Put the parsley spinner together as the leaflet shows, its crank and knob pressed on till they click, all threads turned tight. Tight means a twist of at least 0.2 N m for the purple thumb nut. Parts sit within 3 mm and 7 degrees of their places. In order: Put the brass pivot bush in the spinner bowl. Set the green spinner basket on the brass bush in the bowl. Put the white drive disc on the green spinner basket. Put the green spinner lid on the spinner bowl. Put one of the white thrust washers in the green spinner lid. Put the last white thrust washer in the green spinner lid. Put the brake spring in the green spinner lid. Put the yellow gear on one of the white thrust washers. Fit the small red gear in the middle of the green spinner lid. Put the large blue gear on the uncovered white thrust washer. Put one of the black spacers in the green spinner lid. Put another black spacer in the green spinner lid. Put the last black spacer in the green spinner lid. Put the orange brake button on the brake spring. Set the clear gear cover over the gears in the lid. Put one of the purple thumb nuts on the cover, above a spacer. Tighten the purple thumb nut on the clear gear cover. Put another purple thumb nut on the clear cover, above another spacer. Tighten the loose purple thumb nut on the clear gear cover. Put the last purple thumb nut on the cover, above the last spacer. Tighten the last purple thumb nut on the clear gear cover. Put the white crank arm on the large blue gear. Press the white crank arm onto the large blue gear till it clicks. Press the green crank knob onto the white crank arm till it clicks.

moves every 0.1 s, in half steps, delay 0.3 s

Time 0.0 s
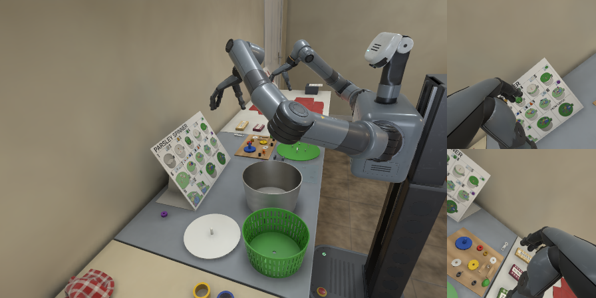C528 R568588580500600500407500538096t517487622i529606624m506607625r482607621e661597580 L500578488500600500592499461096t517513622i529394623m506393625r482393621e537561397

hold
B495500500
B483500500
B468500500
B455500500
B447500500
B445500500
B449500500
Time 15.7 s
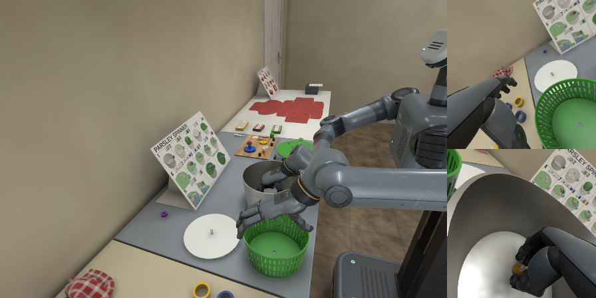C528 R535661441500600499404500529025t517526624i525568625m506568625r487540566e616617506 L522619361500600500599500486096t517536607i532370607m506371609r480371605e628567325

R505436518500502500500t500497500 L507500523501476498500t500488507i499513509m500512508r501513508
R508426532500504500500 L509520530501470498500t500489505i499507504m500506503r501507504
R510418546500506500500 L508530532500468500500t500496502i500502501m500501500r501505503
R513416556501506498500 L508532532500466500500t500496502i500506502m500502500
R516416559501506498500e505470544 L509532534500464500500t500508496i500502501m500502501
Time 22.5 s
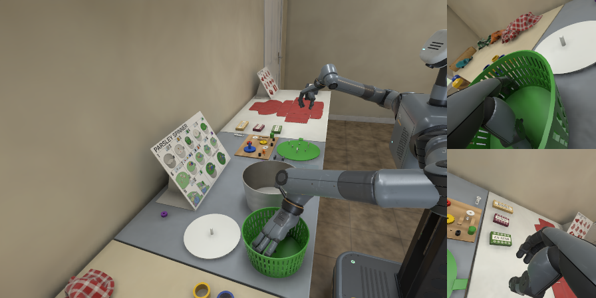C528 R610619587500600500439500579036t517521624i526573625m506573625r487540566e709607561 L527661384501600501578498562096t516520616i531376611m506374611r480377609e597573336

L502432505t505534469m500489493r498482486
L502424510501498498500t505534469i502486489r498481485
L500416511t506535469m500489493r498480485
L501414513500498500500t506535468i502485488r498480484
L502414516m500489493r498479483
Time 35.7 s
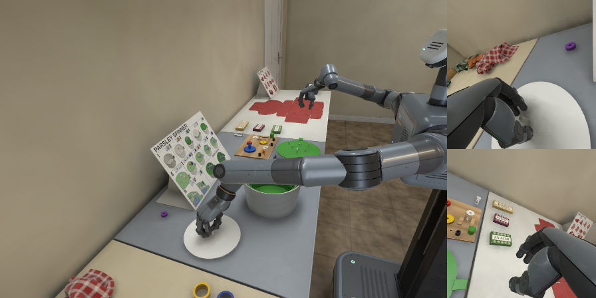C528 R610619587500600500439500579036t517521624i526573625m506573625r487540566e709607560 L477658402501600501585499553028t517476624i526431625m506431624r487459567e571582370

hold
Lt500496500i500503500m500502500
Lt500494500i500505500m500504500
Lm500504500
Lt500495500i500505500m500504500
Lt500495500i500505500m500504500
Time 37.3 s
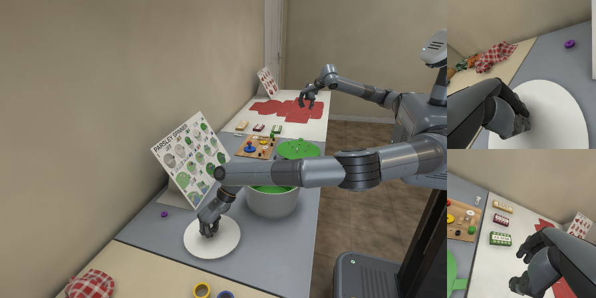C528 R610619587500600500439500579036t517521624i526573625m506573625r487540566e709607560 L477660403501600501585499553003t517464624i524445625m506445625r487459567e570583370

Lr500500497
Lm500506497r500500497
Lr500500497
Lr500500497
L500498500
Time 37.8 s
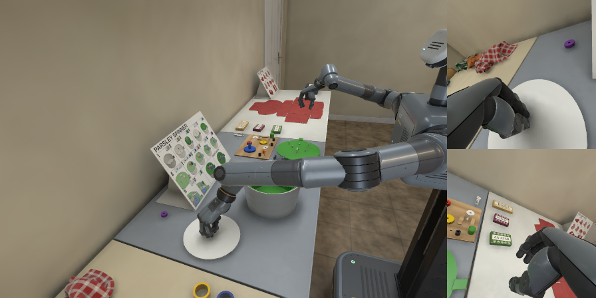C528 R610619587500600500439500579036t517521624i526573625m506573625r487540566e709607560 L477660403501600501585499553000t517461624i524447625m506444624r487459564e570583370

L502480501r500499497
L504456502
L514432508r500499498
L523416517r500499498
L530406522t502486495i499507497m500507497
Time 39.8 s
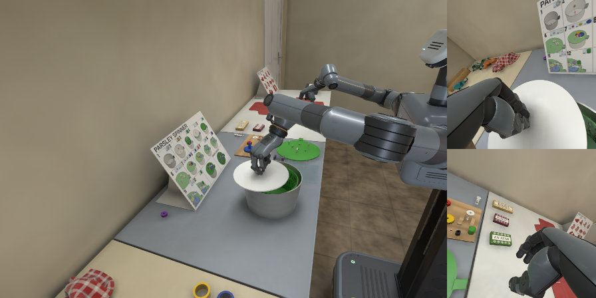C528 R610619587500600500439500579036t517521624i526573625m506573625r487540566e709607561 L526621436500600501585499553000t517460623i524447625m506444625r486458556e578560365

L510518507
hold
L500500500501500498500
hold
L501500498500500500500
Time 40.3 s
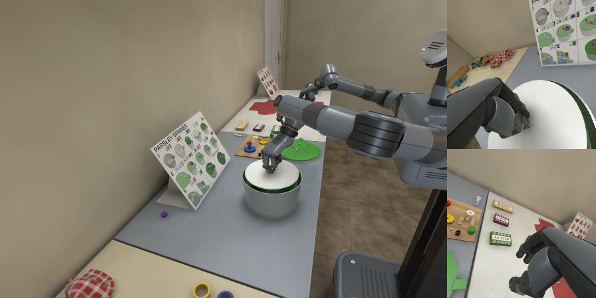C528 R610619587500600500439500579036t517521624i526573625m506573625r487540566e709607560 L535626442500600501585499553000t517460623i524447625m506444625r486458556e576561369

L503508499498500504500
L504518500499500506500
L504520502499500506500
L502516501e499496508
L500514500e499496506
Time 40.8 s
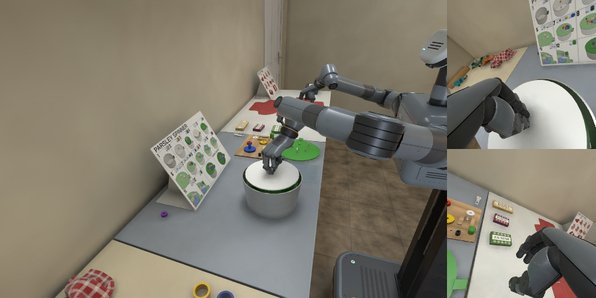C528 R610619587500600500439500579036t517521624i526573625m506573625r487540566e709607561 L536627442499600501585500553000t517460623i524447625m506444625r486458556e576561369

L500510500e499502502
hold
hold
hold
L500500500t501486495m500509495
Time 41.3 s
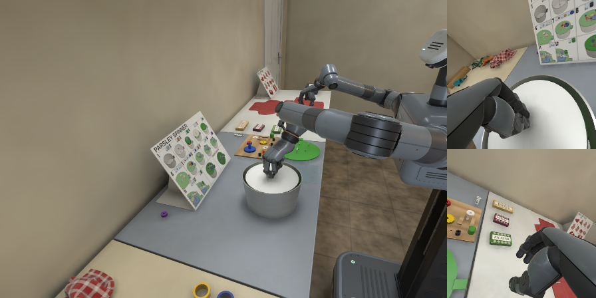C528 R610619587500600500439500579036t517521624i526573625m506573625r487540566e709607561 L536631442497600501585502553000t517460623i524447625m506444625r486458556e575561371

Lt501489496i500506497m500507496
Lt500496499i500502499m500502499
Lt500501500i500499500m500499500
Li500499500m500499500
Lt500501500i500498500m500498500
Lt500502500i500498500m500498500
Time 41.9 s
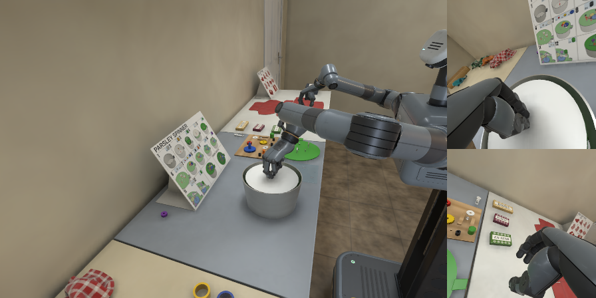C528 R610619587500600500439500579036t517521624i526573625m506573625r487540566e709607561 L536631442497600501585502553000t516461624i524447625m506444624r486458556e575561371

Lt501505500i501493500m500495500r500501502
Li501492500m500495500r500501505
Lt500503500i500495500m500497500r500500506
Li500499500m500501500r500501506
Lr500501505
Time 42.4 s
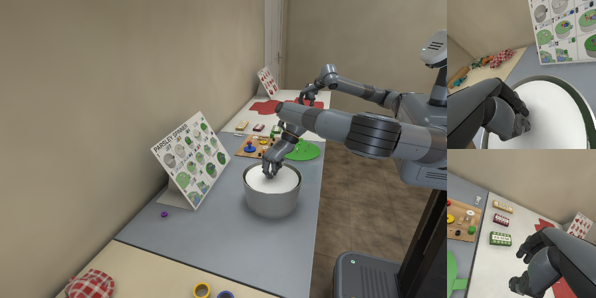C528 R610619587500600500439500579036t517521624i526573625m506573625r487540566e709607561 L536631442497600501585502553009t517465624i525441625m506439625r487458557e575561371

Lr500501504
hold
hold
Rt500499500i500502500
Rt500492501i501510502m500505501r500499505
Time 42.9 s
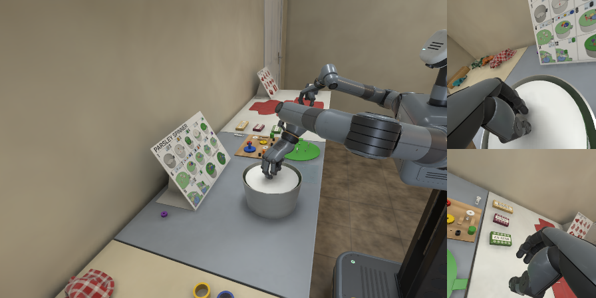C528 R610619587500600500439500579036t517521624i526573625m506573625r487540566e709607561 L536631442497600501585502553012t517467624i525438625m506439625r487460566e575561371

Rt500480501i502521501m500516501r500501524
Rt500472499i502524500m500526501r499527549
Rt500475497i502521497m500527499r496555548
Ri501512497m500518498r495563526
Rr497535506
Rr498517498
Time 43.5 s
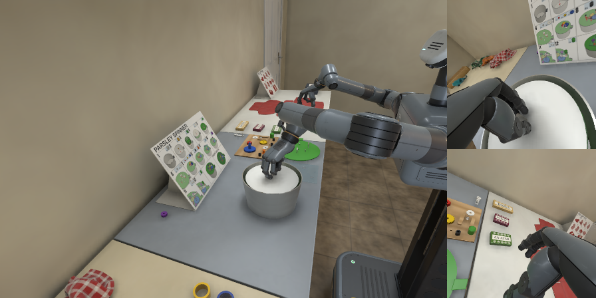C528 R610619587500600500439500579082t517497624i528598626m506594626r487552608e709607561 L536631442497600501585502553012t517467624i525439625m506439625r487460566e575561371

Rr499507498
hold
hold
Rr500501500
hold
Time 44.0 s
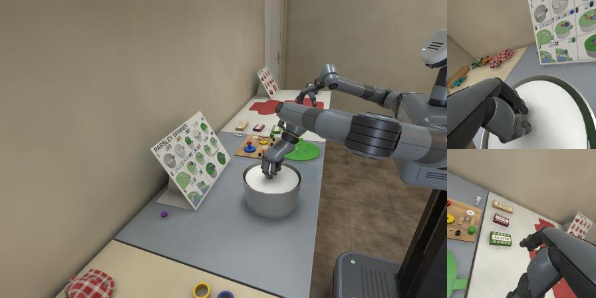C528 R610619587500600500439500579096t517487622i529603625m506607624r482605621e709607561 L536631442497600501585502553012t517467624i525439625m506439625r487460566e575561371

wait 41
R497480492500498500500t500503501i500499500m500497500r500496500 L501478498t500503500i500497500m500497500
R493466482 L501458498i500498500m500498500
R480488456500494500500 L491450496t500505500i500495500m500495500
R469522432500490500500 L476456490500502500500
R463548420500488500500e495498502 L448476475500508500500
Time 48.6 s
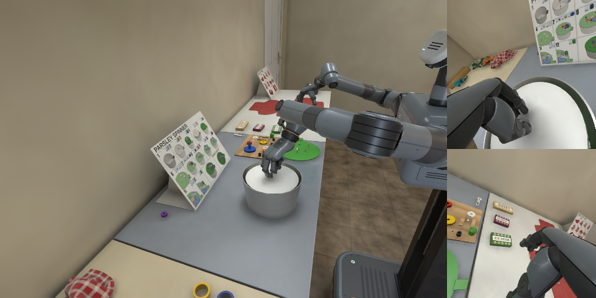C528 R610616586500600500438500579096t517489622i529602625m506605624r482605621e709607561 L536628442497600501585502553015t517469624i525437625m506437625r487460566e576561370

R463560420500488500500 L421496461500514500500
R463566420500488500500 L410504452500516500500
R463566420500488500500 L408500446500516500500
R464566423499488502500 L413498440500518500500
R466566424499488502500 L421496431502520501500
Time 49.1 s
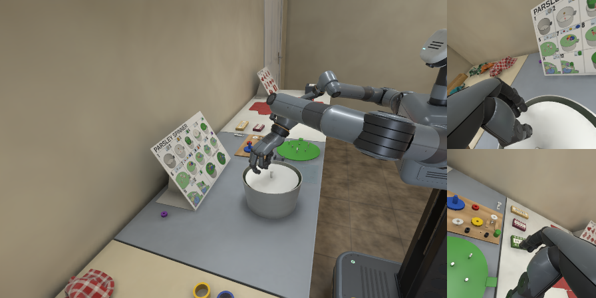C528 R602626567501600500431500573095t517490623i528599626m506604624r482603621e706605562 L523621436498600501589502546023t516473624i525433625m506433625r487460566e578559365

R469562427499488502500 L431498419502522501500
R472552435499490502500 L441498411500524500500
R478540451498492499500 L457496403500524500500
R485530465498494499500 L475496397500526500500
R493516482 L499496397500526500500
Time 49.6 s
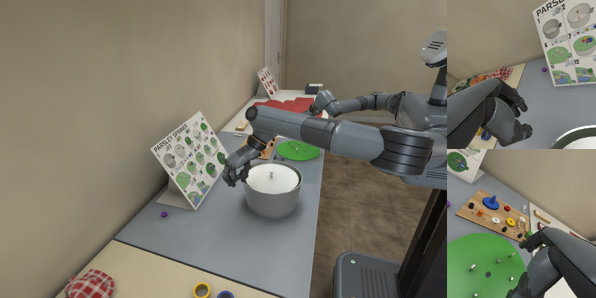C528 R593643546500600500424500565095t517490623i528599626m506604624r482603621e697610563 L501621417499600501596501529023t516473624i525433625m506433625r487460566e582563356

L519496397500524500500
L534496402500522500500
L546496405501520498500
L558498412501518498500
R500500500 L566498420501516498500
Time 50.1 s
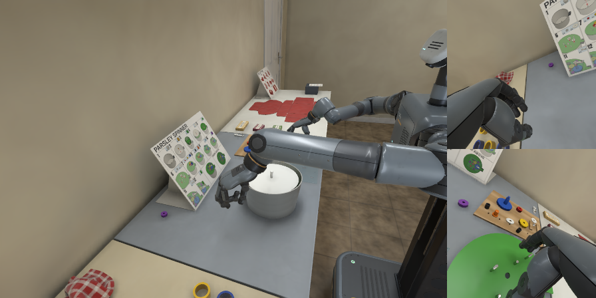C528 R590649540501600500422501562095t517490623i528599626m506604624r482603621e691615562 L500620390500600501600500506023t516473624i525433625m506433625r487460566e595566340

L565498430499514497500
L559498441499512497500e572506475
L544498454501510498500e556512481
L530498465501508498500e539516486
L517502481
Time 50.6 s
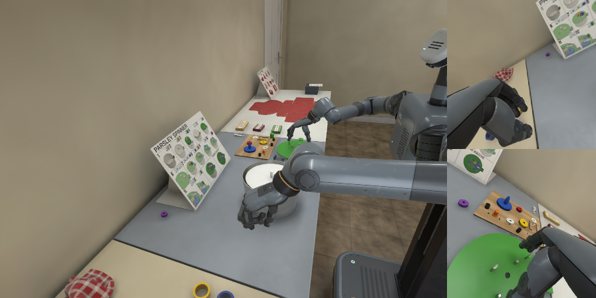C528 R590648540500600499422501562095t517490623i528599626m506604624r482603621e691615562 L516619368501600501600499490023t516473624i525433625m506433625r487460566e618566328

hold
L500500500
hold
R500502500
R501518498
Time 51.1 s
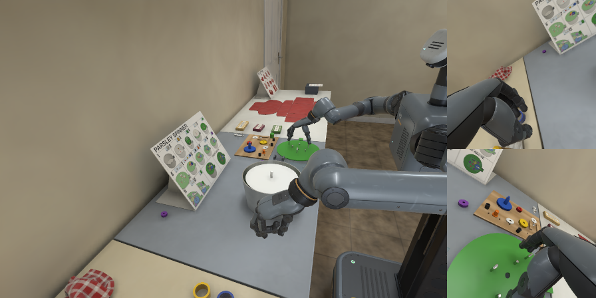C528 R590649540500600499422501562095t517490623i528599626m506604624r482603621e691615562 L522619361501600501599499486023t516473624i525433625m506433625r487460566e627568325

R501534498
R500538500
R500532500
R500526500
R500520500502498501500
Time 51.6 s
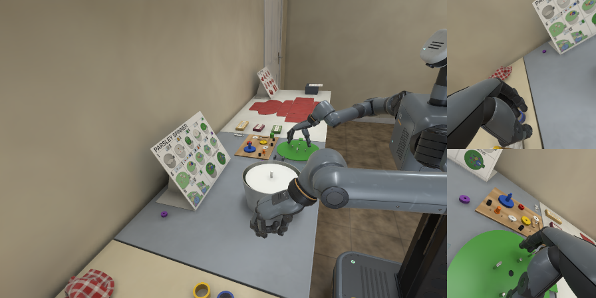C528 R590652540501600499422501562095t517490623i528599626m506604624r482603621e692617562 L522619361502600501599499486023t516473624i525433625m506433625r487460566e627568325

R501516498
R501514498
R500508500r500501500
hold
hold
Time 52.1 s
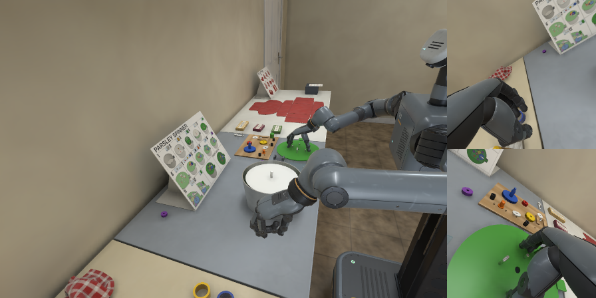C528 R590659540500600500421500561095t517490623i528599626m506604624r482603621e693619560 L522619361502600501599499486023t516473624i525433625m506433625r487460566e627568325

Rt500509501i500498499m500494500r501494500
Rt500515501i499493499m500488500r501488500
Ri499491499m500487500r501488500
Rt500499500m500499500r500495500
Rt500504501i500503501m500499501
Rt500511501i500501501m500497500
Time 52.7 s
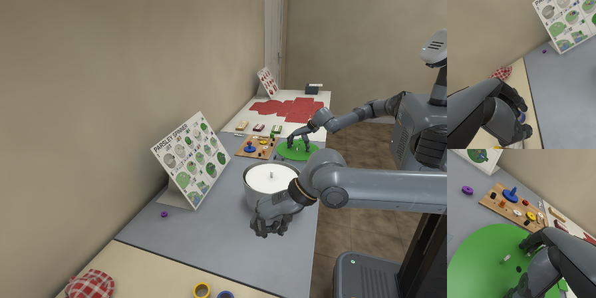C528 R590660540500600500421500561082t517498624i528595625m506598624r483597621e693620560 L522619361502600501599499486023t516473624i525433625m506433625r487460566e627568325

Rt500517501i500497501m500496500
Rt500514501m500494500
Rt500512500i500496500m500491500r500499500
Ri500497500m500489500
hold
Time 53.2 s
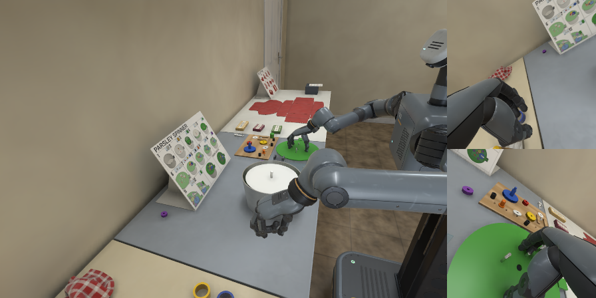C528 R590660540500600500421500561076t517503624i528592626m506599624r483592621e693620560 L522619361502600501599499486023t516473624i525433625m506433625r487460566e627568325

Rt500512500i500498500m500488500r500499500
Rt500513500r500498500
R500496500
R500490500
R500482500
R500478500t500512500i500498500
R496472494
R491464481
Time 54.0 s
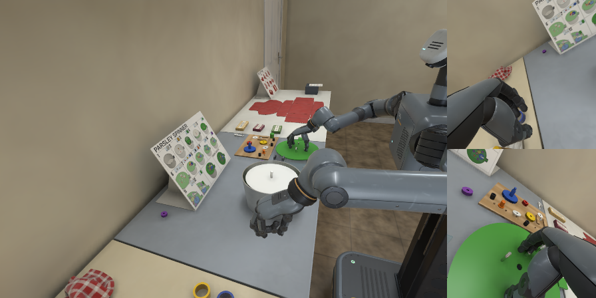C528 R590659540500600500421500561072t517504624i527587626m506599624r484589621e693619560 L522619362502600501599499486023t516473624i525433625m506433625r487460566e627568325

R484460467
R476458455
R474458449
R472458449
R472458449
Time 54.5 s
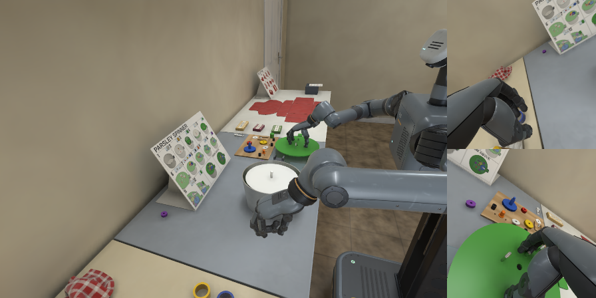C528 R587650535500600500421500561072t517504624i527586626m506599624r484589621e688619561 L522619362502600501599499486023t516473624i525433625m506433625r487460566e627568325

R474458449
R474458449
R474458449e430492485
R474460449e433486484
R474458449e436472487
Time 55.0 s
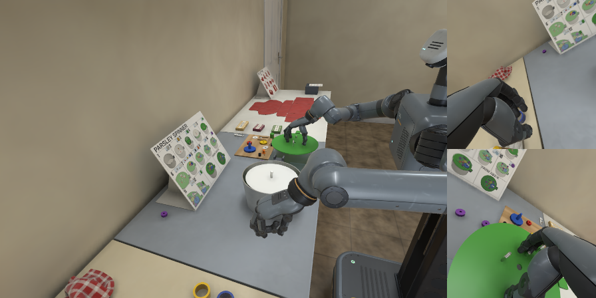C528 R580639521500600500421500561072t517504624i527586626m506599624r484589621e669622558 L522619362502600501599499486023t516473624i525433625m506433625r487460566e627568325

R472458449e437448494
R473460447e441436496
R473462447499500502500e445438491
R471466446e447436486
R470470443e451436483
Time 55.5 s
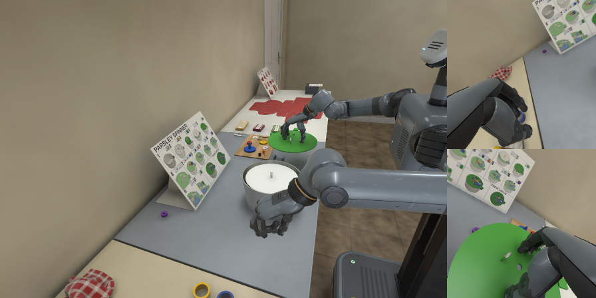C528 R572629507500600501421500561072t517504624i527586626m506599624r484589621e651615555 L522619361502600501599499486023t516473624i525433625m506433625r487460566e627568325

R469474441e448438473
R469480441500498500500e454438471
R470484439e459438469
R470488439e460438463
R468494438e460442456
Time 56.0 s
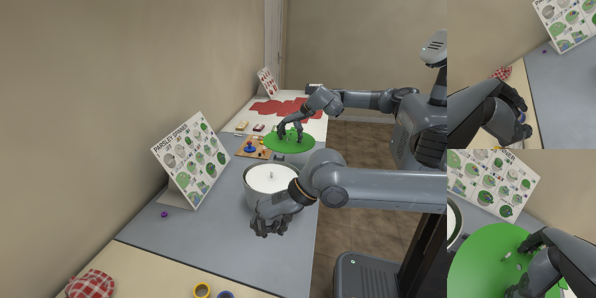C528 R564621491500600500421500561072t517504624i527586626m506599624r484589621e636597550 L522619362502600501599499486023t516473624i525433625m506433625r487460566e627568325

R468496438e463444451
R468498438e465460450
R468498438e466482448
R468498438499498502500e466494444
R470500439e468498442
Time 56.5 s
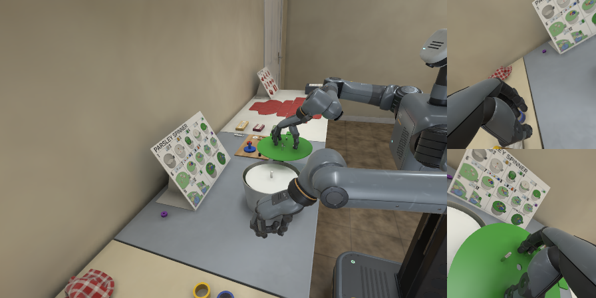C528 R556620476500600501421500561072t517504624i527586626m506599624r484589621e624581538 L522619361502600501599499486023t516473624i525433625m506433625r487460566e627568325

R470500439e471500441
R470500439e474496439
R468500438
R468500438
R470500439e484492432
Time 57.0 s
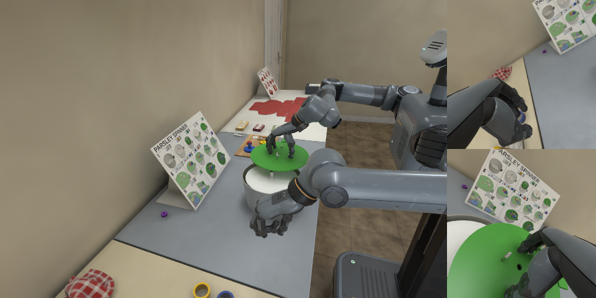C528 R546620458500600501421500561072t517504624i527586626m506599624r484589621e615578522 L521619361501600501599499486023t516473624i525433625m506433625r487460566e627568325

R472500444e491480437
R477500453e495478446
R485498469e497488462
R495498487e500494485
Re499500497
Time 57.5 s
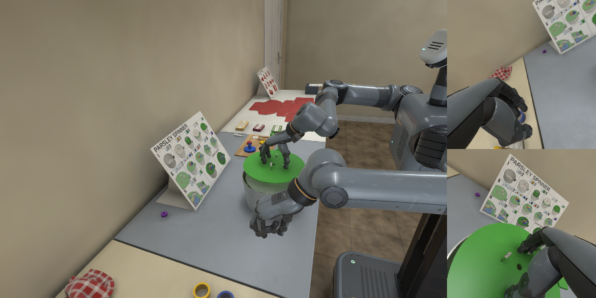C528 R538620442500600501421499561072t517504624i527586626m506599624r484589621e610576504 L521619361502600501599499486023t516473624i525433625m506433625r487460566e627569325

hold
hold
R498508504
R498516505
R500516504500502500500
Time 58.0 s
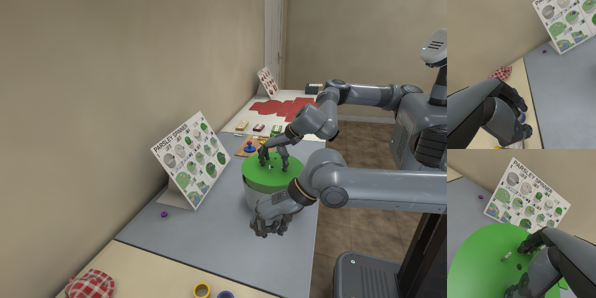C528 R536620439499600501421499561072t517504624i527586626m506599624r484589621e610574499 L521619361502600501599499486023t516473624i525433625m506433625r487460566e627568325

R500514504
R501510503
R500508500
R500504500
hold
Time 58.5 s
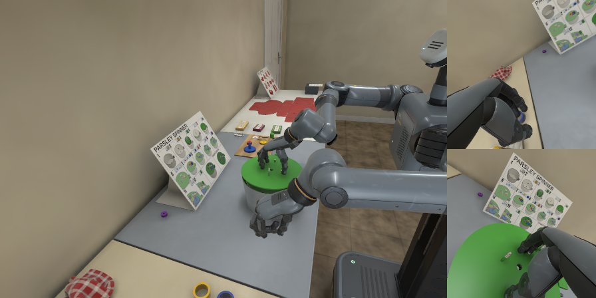C528 R536624440499600501421499561072t517504624i527586626m506599624r484589621e609576499 L521619361502600501599499486023t516473624i525433625m506433625r487460566e627568325

hold
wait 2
R502508501
R500516500
R500516500
R500512500t500510500i500499500m500490500
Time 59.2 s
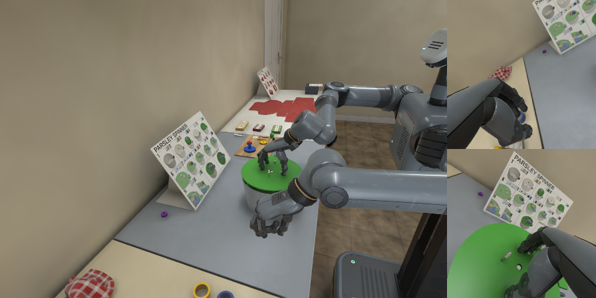C528 R536625440499600501421499561072t517504624i527586626m506599624r484589621e609577499 L522619361502600501599499486023t516473624i525433625m506433625r487460566e627568325

Rt500503500m500497500
Rt500499500i500501500m500501500r500501500
R502498501t500499500i500502500m500502500r500502500
Rt500498500i500503500m500502500r500503500
Rt500498500i500503500m500502500r500503500
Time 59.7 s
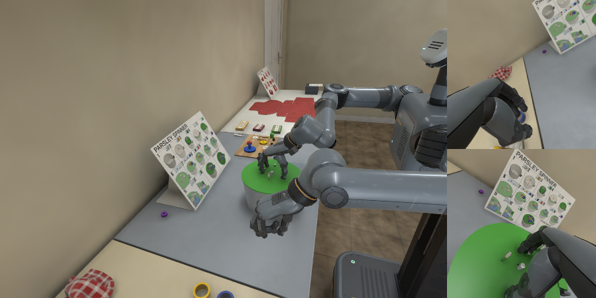C528 R536629440499600501421499561073t517503624i527585626m506600624r484589621e609579499 L522619361502600501599499486023t516473624i525433625m506433625r487460566e627568325

Rt500493500i501509500m500505500r499507500
Rt500490499i501513499m500506500r499510500
R500500500i501511499m500504500r499509500
Rt500495499i501507499m500499500r499506500
Rm500497500
hold
